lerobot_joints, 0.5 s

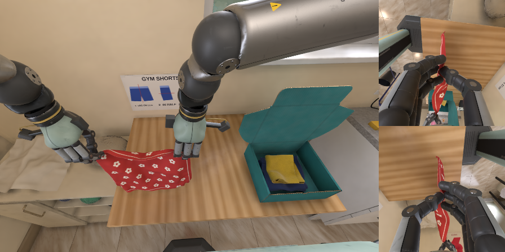R joints 124 22 -101 125 -64 25 18, 383 -4 330, 0 14 -99, -100 0 0, 0, tips 0 -5 143, 23 3 144, 0 11 147, -23 3 145. L joints 140 62 -121 134 -77 29 -18, 386 257 331, -1 -15 -99, 100 2 -1, 0, tips 0 5 143, 23 -2 145, 0 -12 148, -23 -2 145. Torso joints 830. Base. Camera 133 -3 715, 66 -4 -75, -6 -100 0
{"right_j1.pos": 124.3, "right_j2.pos": 21.6, "right_j3.pos": -101.0, "right_j4.pos": 124.7, "right_j5.pos": -64.2, "right_j6.pos": 24.9, "right_j7.pos": 17.7, "right_grip.pos": 0, "right_thumb_x.pos": 0.0, "right_thumb_y.pos": -5.4, "right_thumb_z.pos": 143.0, "right_index_x.pos": 23.0, "right_index_y.pos": 3.4, "right_index_z.pos": 144.0, "right_middle_x.pos": 0.0, "right_middle_y.pos": 11.3, "right_middle_z.pos": 147.4, "right_ring_x.pos": -23.0, "right_ring_y.pos": 3.4, "right_ring_z.pos": 144.8, "left_j1.pos": 139.8, "left_j2.pos": 61.9, "left_j3.pos": -120.8, "left_j4.pos": 133.8, "left_j5.pos": -76.9, "left_j6.pos": 28.9, "left_j7.pos": -18.0, "left_grip.pos": 0, "left_thumb_x.pos": 0.0, "left_thumb_y.pos": 5.0, "left_thumb_z.pos": 142.9, "left_index_x.pos": 23.0, "left_index_y.pos": -1.8, "left_index_z.pos": 144.6, "left_middle_x.pos": 0.0, "left_middle_y.pos": -11.5, "left_middle_z.pos": 147.8, "left_ring_x.pos": -23.0, "left_ring_y.pos": -2.2, "left_ring_z.pos": 144.6, "t1.pos": 830.5, "forward.pos": 0.0, "left.pos": 0.0, "turn_left.pos": 0.0}

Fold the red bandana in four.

{"right_j1.pos": 124.3, "right_j2.pos": 21.6, "right_j3.pos": -101.0, "right_j4.pos": 124.7, "right_j5.pos": -64.2, "right_j6.pos": 24.9, "right_j7.pos": 17.7, "right_grip.pos": 0, "right_thumb_x.pos": 0.0, "right_thumb_y.pos": 0.1, "right_thumb_z.pos": 140.6, "right_index_x.pos": 23.0, "right_index_y.pos": 3.8, "right_index_z.pos": 144.5, "right_middle_x.pos": 0.0, "right_middle_y.pos": 2.8, "right_middle_z.pos": 144.2, "right_ring_x.pos": -23.0, "right_ring_y.pos": 3.2, "right_ring_z.pos": 144.3, "left_j1.pos": 139.8, "left_j2.pos": 61.9, "left_j3.pos": -120.8, "left_j4.pos": 133.8, "left_j5.pos": -76.9, "left_j6.pos": 28.9, "left_j7.pos": -18.0, "left_grip.pos": 0, "left_thumb_x.pos": 0.0, "left_thumb_y.pos": -1.0, "left_thumb_z.pos": 140.1, "left_index_x.pos": 23.0, "left_index_y.pos": -1.6, "left_index_z.pos": 144.6, "left_middle_x.pos": 0.0, "left_middle_y.pos": -1.5, "left_middle_z.pos": 143.8, "left_ring_x.pos": -23.0, "left_ring_y.pos": -2.1, "left_ring_z.pos": 144.5, "t1.pos": 830.5, "forward.pos": -0.1, "left.pos": 0.0, "turn_left.pos": 0.0}
